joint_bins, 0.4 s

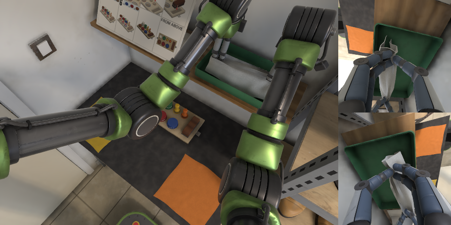R joints -14 48 81 -13 -87 -164, 743 -86 517, 5 0 -100, -99 11 -5, 0, tips 0 -12 143, 12 4 144, -12 2 145. L joints -13 47 82 -13 -88 -165, 743 100 518, 4 0 -100, 99 13 4, 0, tips 0 4 145, 12 -14 144, -12 -9 146. Torso joints 819. Base. Camera 210 -66 991, 43 30 -85, 59 -81 1

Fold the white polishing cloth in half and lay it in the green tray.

130 136 106 129 142 130 0 128 128 128 128 128 128 128 128 128 130 135 106 129 141 130 0 128 128 128 128 128 128 128 128 128 128 128 128 128
